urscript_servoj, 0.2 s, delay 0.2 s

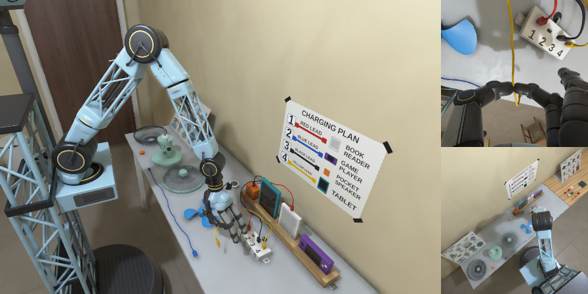R joints 13 35 -21 123 10 17 21, 528 -335 115, 4 -20 -98, 49 -85 20, 0, tips 0 -14 158, 30 95 176, 0 8 160, -30 94 176. Torso joints 500. Base. Camera 206 -1011 940, 36 78 -52, 91 -41 2
servoj([0.2329, 0.6027, -0.3720, 2.1451, 0.1711, 0.2913, 0.3695])
rq_move(255)
set_thumb([0.000, -0.014, 0.158])
set_index([0.030, 0.095, 0.176])
set_middle([0.000, 0.008, 0.160])
set_ring([-0.030, 0.094, 0.176])
set_torso([0.500])
set_base([0.000, 0.000, 0.0000])

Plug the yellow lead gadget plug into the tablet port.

servoj([0.3318, 0.6219, -0.3407, 2.1472, 0.2230, 0.2514, 0.3669])
set_thumb([0.000, -0.006, 0.154])
set_middle([0.000, -0.005, 0.153])
set_ring([-0.030, 0.095, 0.176])
set_base([0.000, 0.000, -0.0001])
